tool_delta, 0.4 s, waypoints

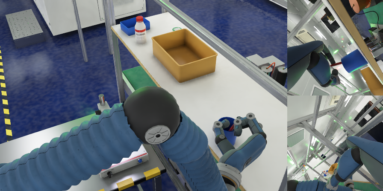R 252 483 307, -55 5 83, 82 -13 56, 154, tips 26 -17 196, 37 167 199, 7 168 200, -22 168 194. L 256 751 773, -14 -14 98, -99 9 -13, 9, tips 29 -50 176, 32 -100 178, 11 -69 118, -18 -64 106. Camera 885, -4 63 77, 100 6 0

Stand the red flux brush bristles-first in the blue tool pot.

R500500500500500500500 L449496433500500500499t500500500i500500500m500499501r500500500
